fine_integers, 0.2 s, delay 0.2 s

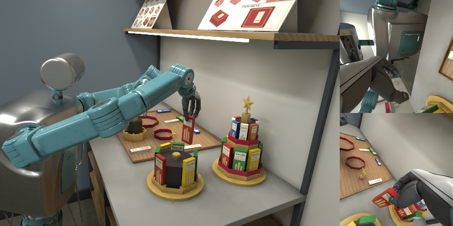R 653 -21 242, -3 12 -99, 67 74 7, 11, tips 15 33 124, 22 59 126, 4 59 125. L 433 56 219, 18 -67 -72, 96 26 0, 61, tips 15 -9 124, 21 -85 125, 4 -85 125. Base. Camera 527 -943 568, 5 95 -32, 100 -4 3
65340,-2110,24172,-10885,-28644,-1542,1095,1487,3325,12434,2159,5895,12556,402,5945,12500,43262,5568,21899,14968,19604,-6025,6110,1485,-857,12449,2091,-8461,12530,379,-8474,12509,0,0,0

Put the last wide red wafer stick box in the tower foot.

68000,-5798,23749,-14285,-27923,-145,0,1599,4472,12118,2042,5212,12357,430,5605,12394,43252,5570,21899,14967,19602,-6028,6151,1495,-846,12450,2088,-8484,12530,384,-8496,12513,-3,1,1
